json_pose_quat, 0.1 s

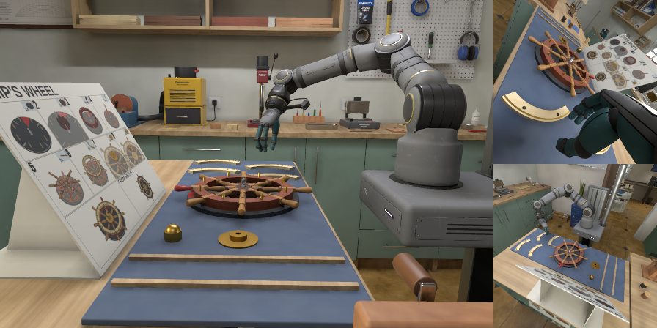R 401 -256 88, 2 2 -100, 58 82 3, 33, tips 13 17 104, 18 62 106, 3 63 105. Base. Camera 450 808 268, 1 -98 -21, -100 -2 1
{"arm": {"position": [0.401, -0.256, 0.088], "rotation": [0.005, 0.302, 0.953, 0.012], "gripper": 0.033, "thumb": [0.013, 0.017, 0.104], "index": [0.018, 0.062, 0.106], "middle": [0.003, 0.063, 0.105]}, "base": [0.000, 0.000, 0.000]}

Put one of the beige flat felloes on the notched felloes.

{"arm": {"position": [0.380, -0.313, 0.075], "rotation": [0.001, 0.154, 0.988, 0.005], "gripper": 0.035, "thumb": [0.013, 0.015, 0.104], "index": [0.018, 0.063, 0.105], "middle": [0.004, 0.063, 0.105]}}
